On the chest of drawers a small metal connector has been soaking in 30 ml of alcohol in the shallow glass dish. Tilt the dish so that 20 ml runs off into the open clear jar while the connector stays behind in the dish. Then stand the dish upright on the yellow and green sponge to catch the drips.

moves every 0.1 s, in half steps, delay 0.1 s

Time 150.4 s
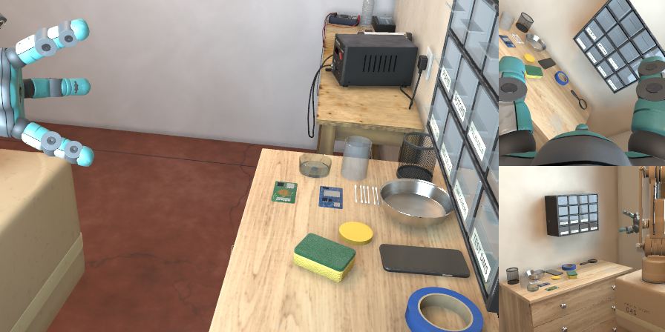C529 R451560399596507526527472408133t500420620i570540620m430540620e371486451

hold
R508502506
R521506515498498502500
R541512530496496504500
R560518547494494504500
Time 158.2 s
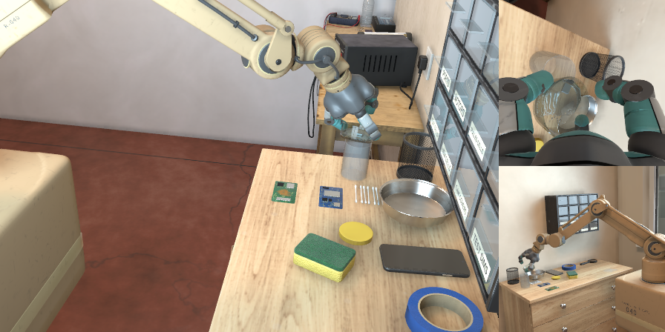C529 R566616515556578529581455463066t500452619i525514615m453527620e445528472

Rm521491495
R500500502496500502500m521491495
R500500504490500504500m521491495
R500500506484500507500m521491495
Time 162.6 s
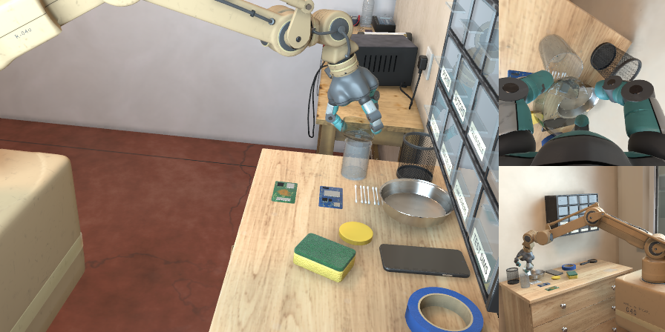C529 R567617518545589503587457476066t500452619i525514615m453527620e448538480

R482480449529508483500m522494495
R475482431527510481500m523494495
R474486421527512481500m523494495
R472490417527512483500m523494495
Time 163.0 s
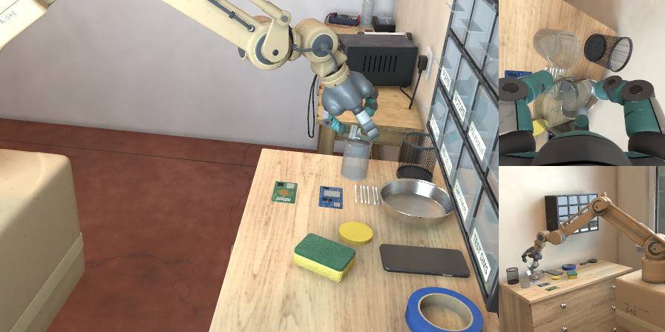C529 R563614507557580518579452462066t500452619i525514615m453527620e442525471

R472492417527512485500m523494495
R472494417527514485500m523494495
R472496415527514485500m523494495
R472498415527514485500m523494495
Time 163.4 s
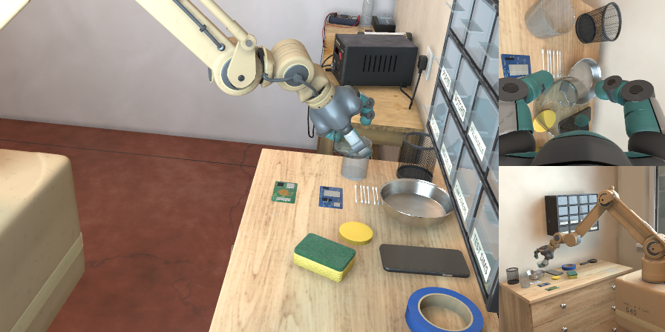C529 R557613489568568527569453445066t500452619i525514615m453527620e438516462

R472498413525514487500m523494495
R472498409520516491500m523494495
R470500405512518493500m523495495
R469502401506520498500m523495495
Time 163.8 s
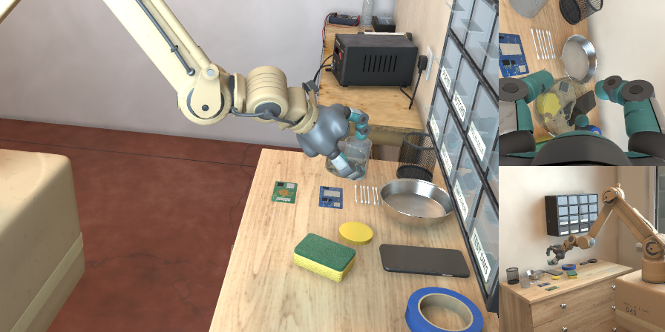C529 R550612468578556529556458429066t500452619i525514615m453527620e436513451

R467504399502520500500m523495495
R467514399500520500500m523495495
R472528405498520500500m523495495
R476550423498520500500m523495495
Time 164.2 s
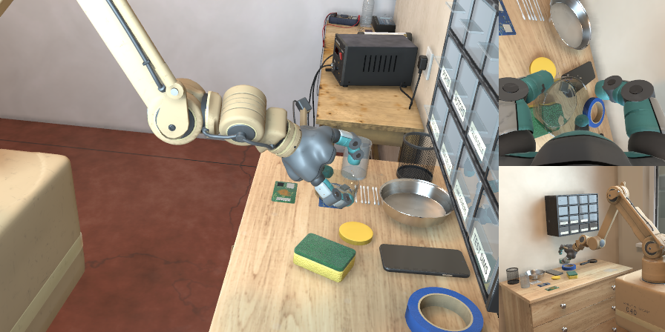C529 R544616447582555518545458421066t500452619i525514615m453527620e434512443

R483566443500518502500m523495494
R490566466500514502500m523495494
R495556484t499513497m523495494
R498542498498504500500m523495495
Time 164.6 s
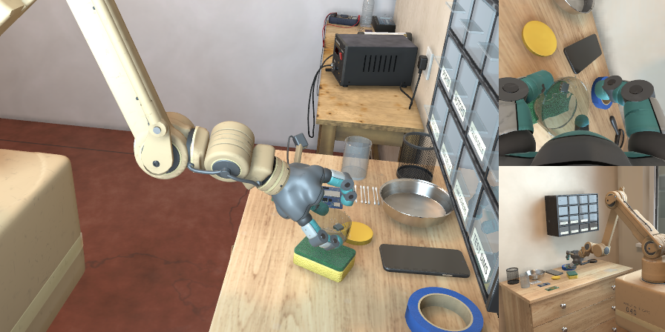C529 R541629438583555510537458417066t500452619i525514615m453527619e442520440

R500530500m523495495
R500522502m523495495
R498516500m523495495
Rm523495495
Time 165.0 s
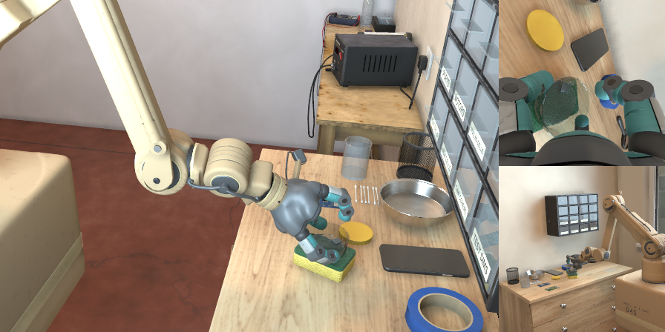C529 R541634438583555508536458417066t500452619i525514615m453527619e445524440

R500502500m523495495
Rm523495495
Rm523496495
Rm523496495
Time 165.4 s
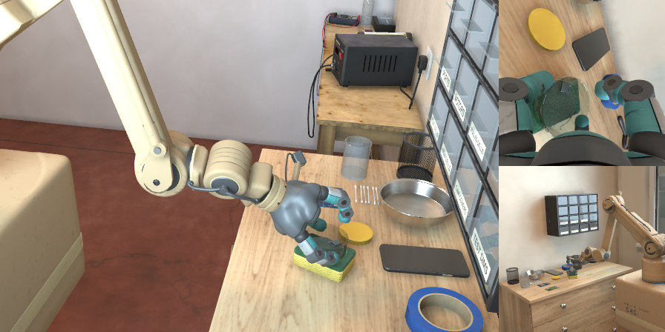C529 R541634438583555508537458417066t500452619i525514615m453527619e445524440

Rt500510498m516494497
Rt500503500m506499500
Rt500499500m500500501
Ri501500500m499500500
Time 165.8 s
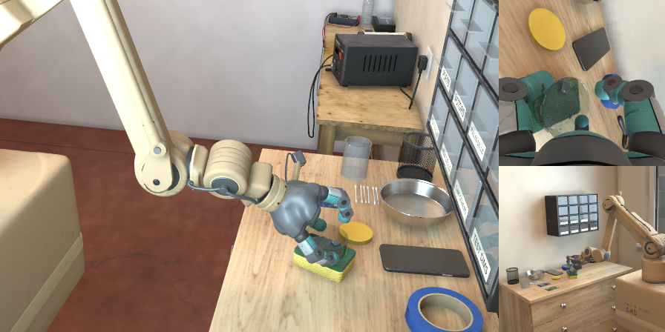C529 R541634438583555508537458417068t500451619i525514615m452528620e445524440

Rt500499500i501501500
Ri502501501
Rt500497500i503502501m498501500
Rt500493500i510506503m494503500
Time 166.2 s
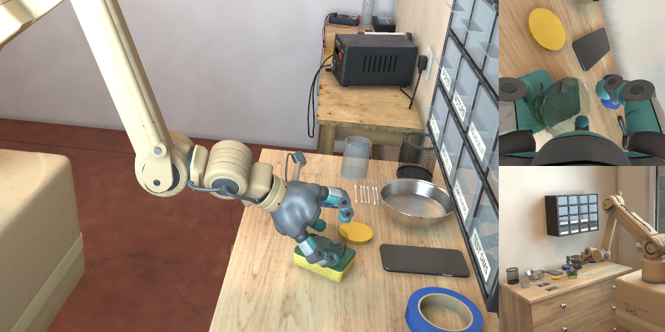C529 R541634438583555508537458417071t500449619i526515615m451528619e445525440

Rt500489500i518510504m491505500
Rt500493500i521512504m493504500
Rt500497500i517510502m497502500
Rm501500500
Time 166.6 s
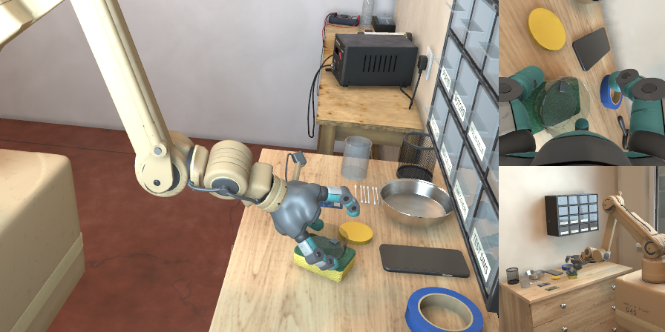C529 R541634438583555508537458417095t500440620i543525620m444532620e445525440

Ri506503500m502499500
Rm503499500
Rm503498500
hold
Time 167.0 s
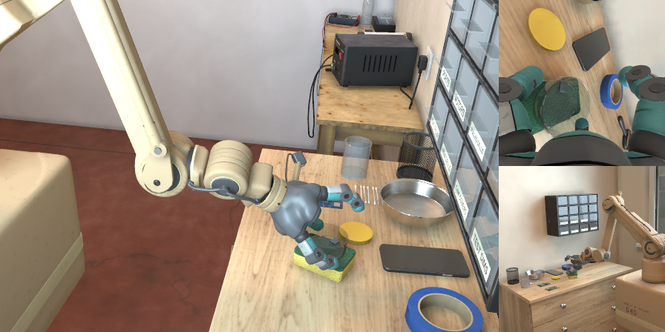C529 R541634438583555508537458417099t500440620i551529620m446531620e445525440

Rm502499500
hold
R498494500t500497500i504502500m498501500
R492482498t500493500i507504500m495503500
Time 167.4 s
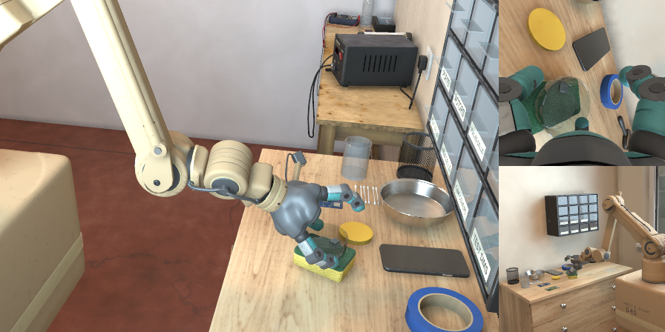C529 R541634438583555508537458417098t500440620i551529620m448530620e445525440

R482464499t500490500i509505500m492505500
R472444497t500489500i510506500m490506500
R460430496t500490500i509505500m491505500
R448422494t500494500
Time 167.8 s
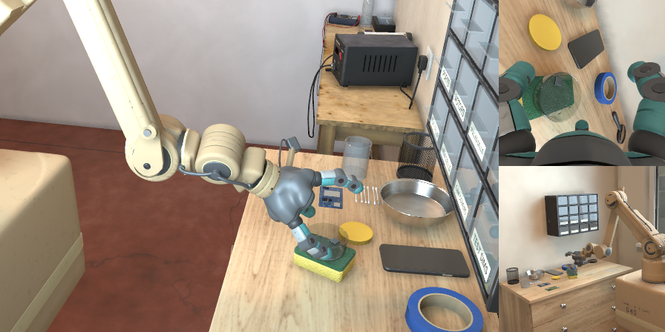C529 R535624438583556508537458417124t500427620i562536620m437536620e437515440

R442422493
R444430493
R452442494
R466458496
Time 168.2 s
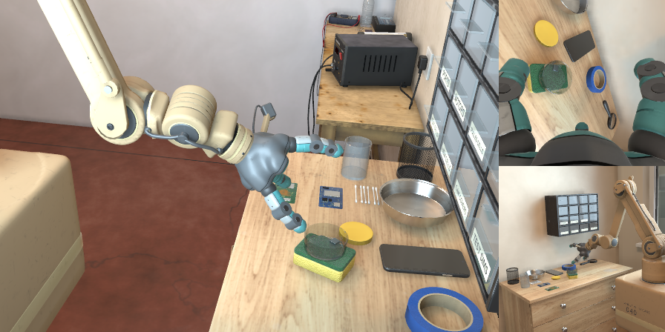C529 R524609436583556508537458417130t500425620i565538620m435538620e421501441

R480476499
R492490500
hold
hold
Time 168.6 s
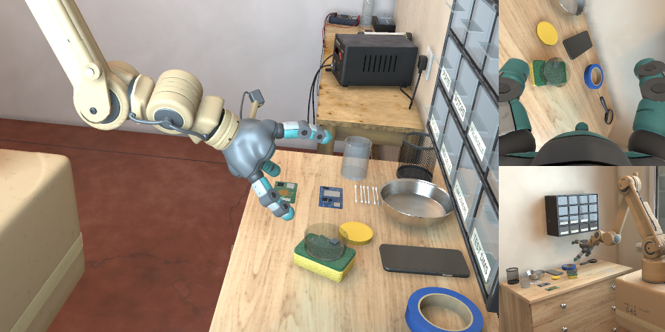C529 R521606436583555508537458417130t500425620i565538620m435538620e417499442

hold
hold
hold
hold
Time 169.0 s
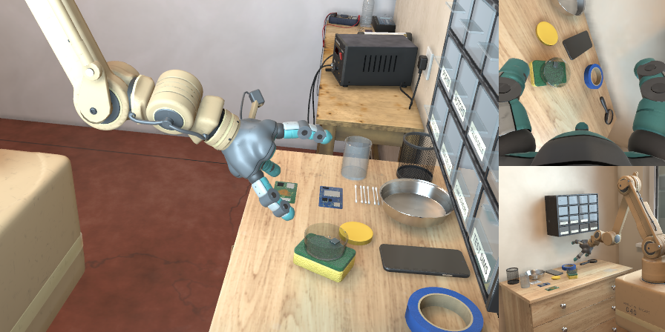C529 R521606436583555508537458417130t500425620i565538620m435538620e417499442

hold
hold
hold
hold
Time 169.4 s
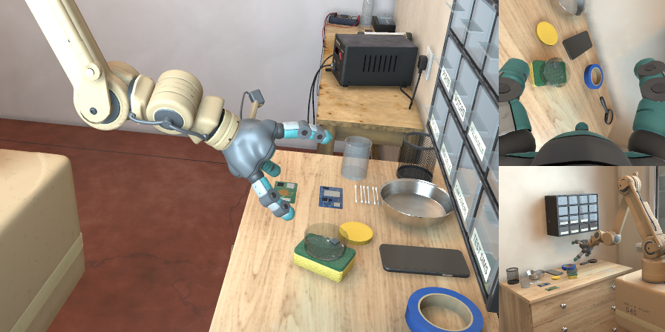C529 R521606436583555508537458417130t500425620i565538620m435538620e417499442

hold
hold
hold
hold
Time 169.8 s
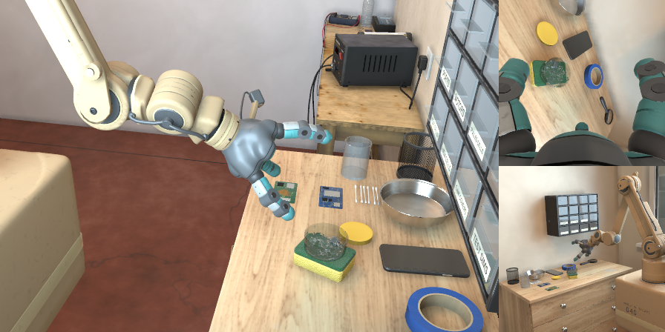C529 R521606436583555508537458417130t500425620i565538620m435538620e417499442

hold
hold
hold
hold
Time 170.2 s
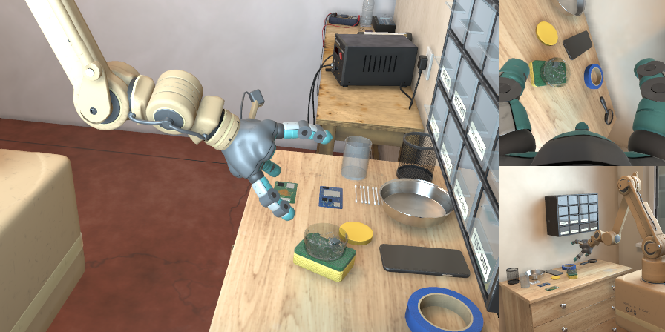C529 R521606436583555508537458417130t500425620i565538620m435538620e417499442

done
